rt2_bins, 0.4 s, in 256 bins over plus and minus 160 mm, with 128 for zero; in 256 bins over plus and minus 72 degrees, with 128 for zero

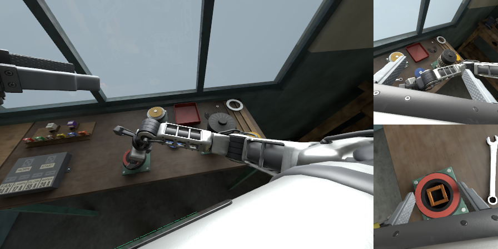R 399 114 847, 17 52 -84, 95 -31 0, 83. L 358 83 1231, 38 -77 -51, -85 -51 15, 110. Base. Head -20 52. Camera 111 -26 1344, 58 -21 -79, -34 -94 0

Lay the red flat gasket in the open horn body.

0 128 127 123 128 128 128 65 128 128 128 128 128 128 0 128 128 128 128 128
